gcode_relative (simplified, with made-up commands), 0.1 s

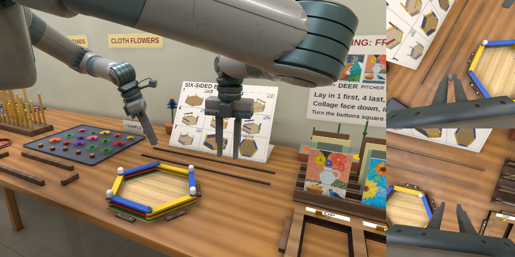R 561 -198 122, 0 0 -100, 49 -87 0, 36. L 482 104 93, 29 -17 -94, -52 -86 0, 17. Base. Camera 50 -682 440, 59 74 -32, 78 -62 -1

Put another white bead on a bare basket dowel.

T2 G91 G1 X-5.1 Y-14.7 Z-0.1 A0.0 B0.0 C0.0 S0.0
